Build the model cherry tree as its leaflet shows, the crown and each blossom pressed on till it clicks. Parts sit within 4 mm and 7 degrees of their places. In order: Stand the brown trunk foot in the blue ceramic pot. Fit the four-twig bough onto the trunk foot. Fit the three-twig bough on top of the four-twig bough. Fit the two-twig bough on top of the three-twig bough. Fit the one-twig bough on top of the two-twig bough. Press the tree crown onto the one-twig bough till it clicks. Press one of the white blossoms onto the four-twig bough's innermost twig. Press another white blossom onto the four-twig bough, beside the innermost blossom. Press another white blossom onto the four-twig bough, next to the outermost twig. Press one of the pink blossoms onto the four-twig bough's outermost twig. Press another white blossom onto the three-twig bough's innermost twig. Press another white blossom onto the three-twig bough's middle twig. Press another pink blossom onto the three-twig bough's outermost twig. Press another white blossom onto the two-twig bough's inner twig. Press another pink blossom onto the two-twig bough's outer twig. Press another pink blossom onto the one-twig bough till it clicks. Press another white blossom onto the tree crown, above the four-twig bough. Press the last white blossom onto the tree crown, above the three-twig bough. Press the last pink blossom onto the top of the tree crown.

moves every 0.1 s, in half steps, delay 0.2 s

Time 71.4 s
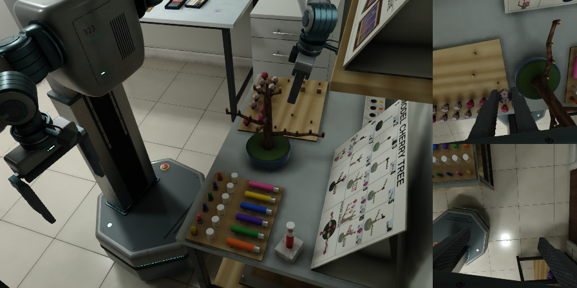C545 R407646367500600500445500417128e328599342 L539672465480598508465501406025e536587545

L467504421
L474506451e491504447
L485504476
hold
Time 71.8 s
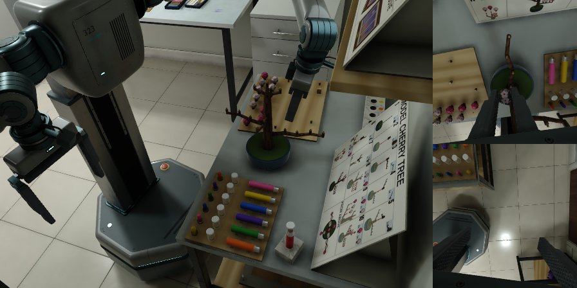C545 R407646367500600500445500417128e328599342 L533672446481598508465501406025e535588524

hold
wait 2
L497506503
L495512505498502500500
L492518506
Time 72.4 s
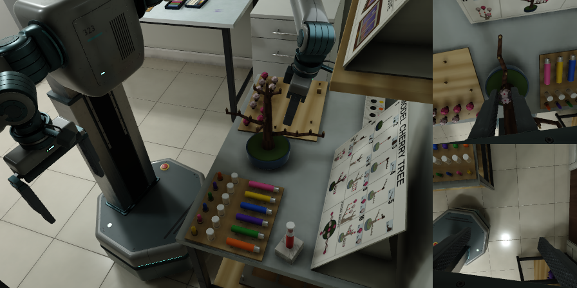C545 R407646367500600500445500417128e328599342 L532673445481598508465500406025e534588522

L490518508496500501500
L490518508
L490518508
L495516505
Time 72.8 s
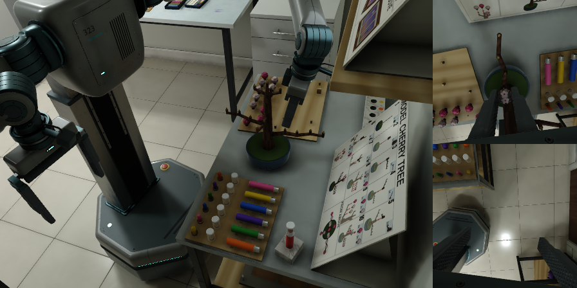C545 R407646367500600500445500417128e328599342 L531675445481598507464499407025e535589523

L497514503
L500512502
L500512502
L499508504
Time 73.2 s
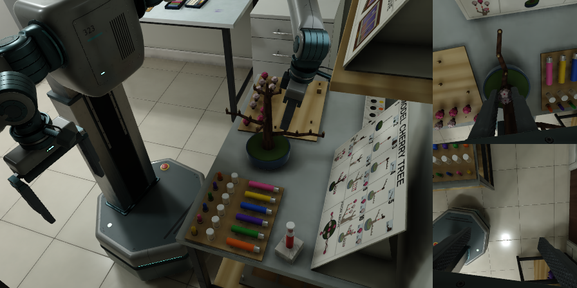C545 R407646367500600500445500417128e328599342 L530678446480598506465498406025e535591524

hold
hold
hold
L500506502
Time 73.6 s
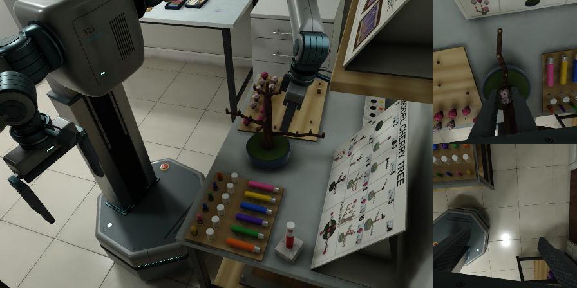C545 R407646367500600500445500417128e328599342 L530680446480598506465498406025e535592524

L500512502500500502500
L502514502501500504500
L502516502501500504500
L502520502501500504500
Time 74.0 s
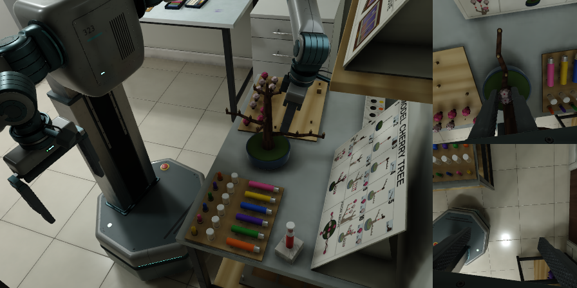C545 R407646367500600500445500417128e328599342 L530681446480598506465498406025e535592524

L502522502
L502522502
L502520502500500500500
L501512504499500496500
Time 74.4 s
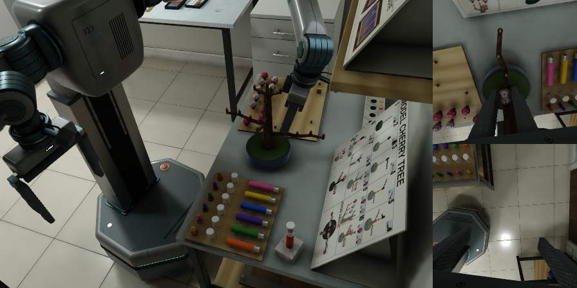C545 R406646367500600500445500417128e328599342 L530681445477597506465498406025e535594523

L499504504497500493500
L499494504
L499488504497500493500e499482504
L499488504499500496500
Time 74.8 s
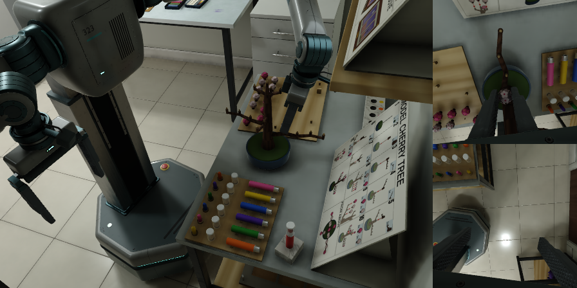C545 R407646367500600500445500417128e329599342 L530681445478597506464498407025e535594523

hold
hold
hold
L500492502500500500513
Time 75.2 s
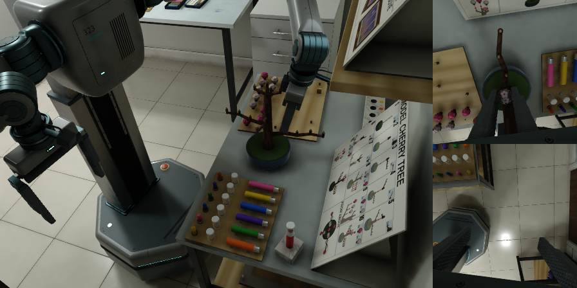C545 R407646367500600500445500417128e328599342 L530680446481598505465498407025e535591524

hold
hold
hold
L499498504
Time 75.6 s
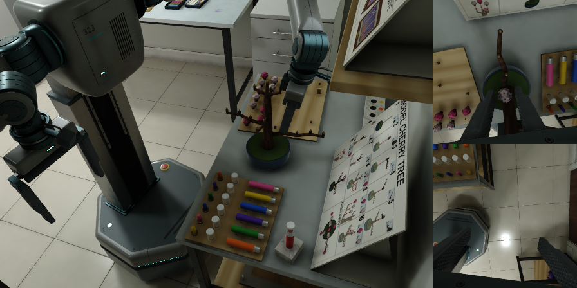C545 R407646367500600500445500417128e328599342 L530679445481598505465498406038e535591524

L502488502
L505474503
L509462506
L513454515
L519450541499498496500
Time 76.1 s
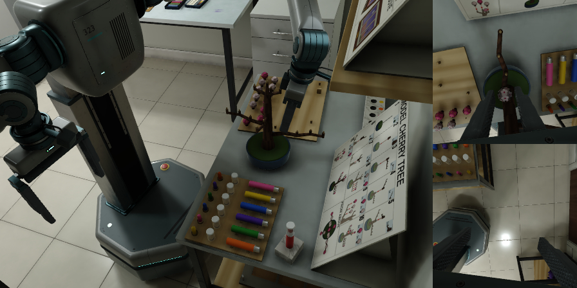C545 R407646367500600500445500417128e328599342 L531678445481598505465498407038e535590524

L528452568497498493500
L527466600496498491500e505468597
L520486621496498489500e502478617
L507516635497496487500
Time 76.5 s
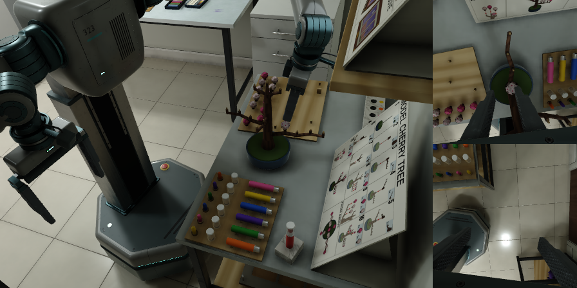C545 R407646367500600500445500417128e328599342 L534669452483598504465498406038e536585535

L493538642497496487500
L484556644499496487500
L478564645498498489500
L472570643498498491500e476534632
